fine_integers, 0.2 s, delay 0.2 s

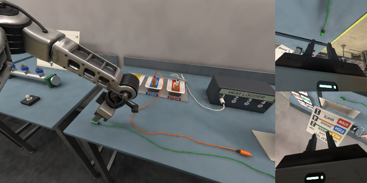R 123 -503 342, 81 -40 -42, 3 75 -66, 32. L 365 262 73, -2 64 -77, -100 -5 -1, 40. Base. Head 17 38. Camera 123 25 423, 75 23 -61, 29 -96 0
12270,-50333,34160,-3702,20691,-7896,3162,36451,26221,7329,-18656,17749,6654,4029,0,0,0,2957,6615

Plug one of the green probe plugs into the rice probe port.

12273,-50310,34175,-3706,20689,-7897,3162,36432,26396,6901,-18700,17761,6801,4029,1,0,4,2955,6615
